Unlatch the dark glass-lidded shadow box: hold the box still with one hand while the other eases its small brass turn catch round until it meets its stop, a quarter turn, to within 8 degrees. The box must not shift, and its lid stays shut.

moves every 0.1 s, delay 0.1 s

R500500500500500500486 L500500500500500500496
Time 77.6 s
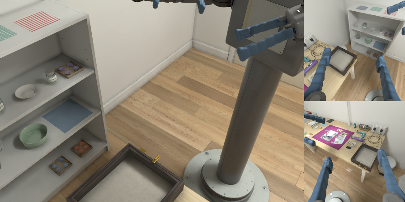C542 R520582450492550414401491504124e485606553 L554587406414550510521518596124e649608349

R495505492501502499500 L494507495500500499500
R486512479502504499473 L484518488501500497492
R478523466504507498500 L474531480501500496500
R474532457505509497470 L467542476501500495488
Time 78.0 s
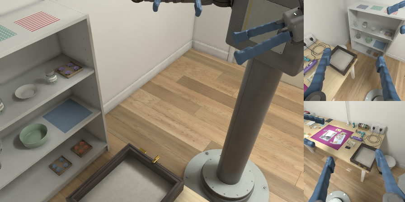C542 R518584447490551415401491506101e484606551 L551590404415551510521517596120e649609349

R475541455505510496500 L466548475501499494500
R478548456505510496486 L467553476501499494496
R482554458505511496500 L468555478502499494500
R486557462506511497487 L471557480501499494496
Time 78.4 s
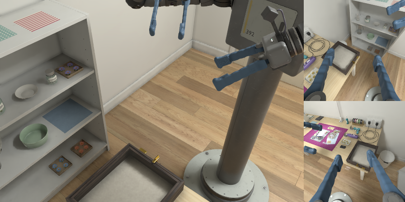C542 R510597432484557419401495516069e483609542 L540605396418556510522514597108e648617350

R490560465506511497500 L472559481501499494500
R492562468506511497486 L474560482501499494496
R495564470505511496500 L475561483501499494500
R497565472505511496486e502510479 L476561484501500494496
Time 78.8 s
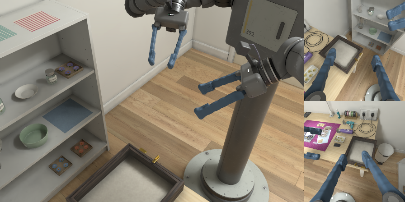C542 R506616421477562426404497528041e484615533 L531624390422562511522511597100e647625352

R498566475506511496500e502503481 L477562484501500494500
R498566477506511497500e500496481 L478562485502499494500
R499566478506510496500e500491479 L479562485502499494500
R499567479506510496500e499483477 L480562485501499494500
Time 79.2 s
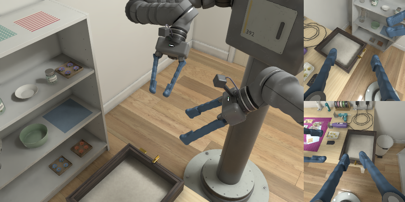C542 R505638412471568433408499539027e484618526 L524644385427567512523507597096e645633355

R498566480505510496500e499477473 L480563485501499494500
R497567480506510496500e501478468 L480563485501499494500
R496567481506511496500e504484464 L481564485501499494500
R495567481506511496500e508494462 L482563485501499494500
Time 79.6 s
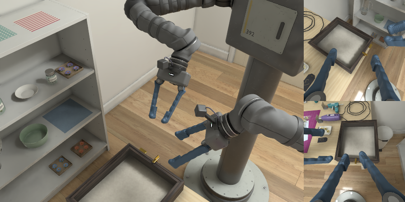C542 R505659406467574441413500549027e484612518 L517664380431572513523504597096e641640358

R496567482506511496500e510503462 L484564486501499494500
R496567483506510496500e513512463 L484563487501500495500
R497560487505509497500e513517469 L487558489501500495500
R498549490504507498500e512517476 L490547491501499496500
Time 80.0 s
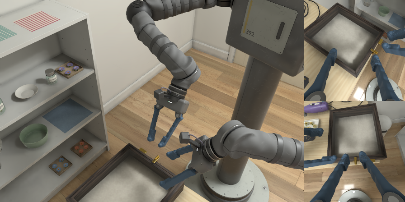C542 R504681400464579450420500560027e487612505 L511685375436576514523501597096e636646363

R499533494502505498500e508513485 L494531495500499497500
Re505507492
hold
hold
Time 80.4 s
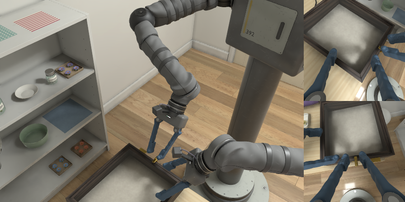C542 R503692397462581455423500564027e491616499 L509695373439578514522500597096e633649366

hold
L500502500500500499500
L501507500499500496500
L502513500499500493500
L502516500
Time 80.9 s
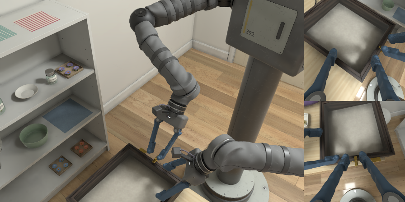C542 R503692398463581455423501564027e491617499 L510696373440578514522500598096e632649366

L502515500499500496500
L502512500
L502512500
hold
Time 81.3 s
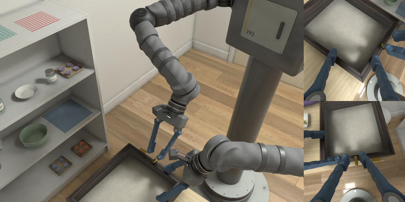C542 R503692398463581454423501564027e491617499 L510699373443581513522500598096e630649366

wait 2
R500507500501500500500 L502513500
R499515501503500499500
R500521501505500497500
R500520501505500496472 L502512500
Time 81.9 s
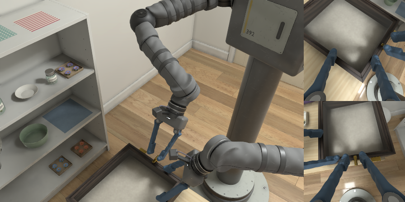C542 R503694398463582456423500564027e491617498 L510699373443581513522500598096e630649366

R500514500504500497500
hold
hold
hold
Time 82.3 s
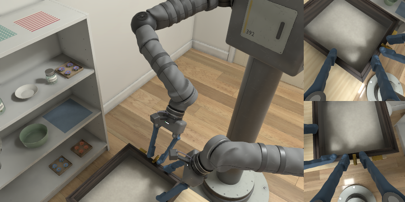C542 R503699398466585459423499564026e492619497 L510699373443581513522500598096e630649366

hold
hold
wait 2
R500502500500497500500
R500502500501491500500
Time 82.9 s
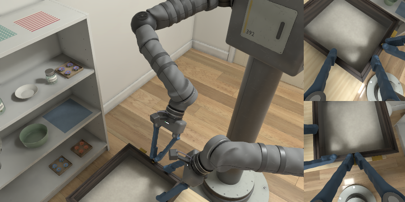C542 R503698398466585459423499564003e492619497 L510699373443581513522500598096e630649366

R501501500501484500500
R501501500501479500500
R501501500500476500500
R502501499500475500500
